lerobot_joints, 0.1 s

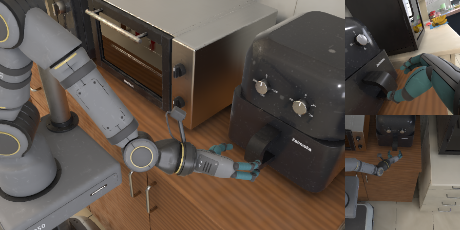R joints -51 10 -24 132 141 41 -75, 429 316 949, 0 93 -38, 100 0 0, 56, tips 13 5 104, 18 74 105, 3 74 105. Torso joints 456. Camera 702 -136 1485, -56 52 -64, 68 73 1
{"j1.pos": -50.8, "j2.pos": 10.2, "j3.pos": -24.2, "j4.pos": 131.9, "j5.pos": 141.0, "j6.pos": 40.8, "j7.pos": -75.4, "grip.pos": 70, "thumb_x.pos": 12.8, "thumb_y.pos": 4.9, "thumb_z.pos": 104.0, "index_x.pos": 17.8, "index_y.pos": 73.6, "index_z.pos": 105.2, "middle_x.pos": 3.5, "middle_y.pos": 73.9, "middle_z.pos": 104.9, "t1.pos": 456.0}

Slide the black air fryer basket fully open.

{"j1.pos": -57.0, "j2.pos": 16.1, "j3.pos": -25.6, "j4.pos": 128.2, "j5.pos": 148.6, "j6.pos": 40.9, "j7.pos": -77.8, "grip.pos": 70, "thumb_x.pos": 12.8, "thumb_y.pos": 5.5, "thumb_z.pos": 104.0, "index_x.pos": 17.7, "index_y.pos": 74.1, "index_z.pos": 105.4, "middle_x.pos": 3.5, "middle_y.pos": 74.2, "middle_z.pos": 105.4, "t1.pos": 455.9}
